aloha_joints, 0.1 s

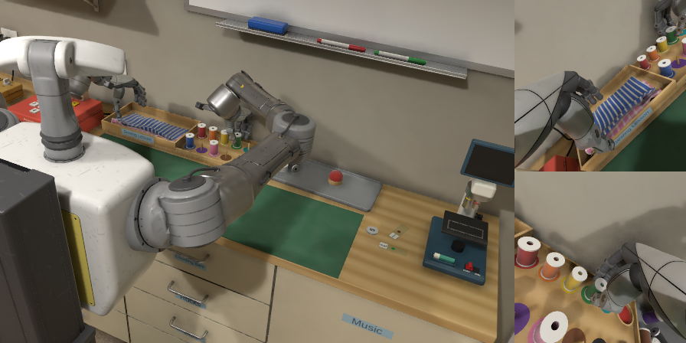R joints 83 28 -72 66 -133 66 -114, 790 5 50, 13 -1 -99, 99 -5 13, 20, tips 16 32 134, 25 68 135, 7 69 135, -11 64 132. L joints 101 83 -121 117 42 -26 75, 672 339 118, 13 -3 -99, -96 23 -14, 77, tips 11 -4 134, 25 -97 135, 6 -98 135, -12 -98 131. Torso joints 612. Base. Camera -465 -562 851, 77 30 -56, 40 -91 7
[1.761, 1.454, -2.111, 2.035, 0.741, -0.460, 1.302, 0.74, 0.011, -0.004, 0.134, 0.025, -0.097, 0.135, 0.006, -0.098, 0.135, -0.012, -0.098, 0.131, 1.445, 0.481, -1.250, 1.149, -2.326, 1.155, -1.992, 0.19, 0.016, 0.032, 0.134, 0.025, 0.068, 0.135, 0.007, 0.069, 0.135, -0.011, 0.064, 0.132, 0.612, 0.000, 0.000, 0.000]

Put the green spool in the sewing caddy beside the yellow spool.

[1.761, 1.454, -2.111, 2.035, 0.740, -0.460, 1.302, 0.74, 0.011, -0.005, 0.133, 0.025, -0.097, 0.135, 0.006, -0.098, 0.135, -0.011, -0.098, 0.131, 1.442, 0.481, -1.252, 1.152, -2.330, 1.154, -1.987, 0.05, 0.015, 0.043, 0.131, 0.024, 0.061, 0.133, 0.007, 0.065, 0.133, -0.011, 0.064, 0.132, 0.613, 0.000, 0.000, 0.000]
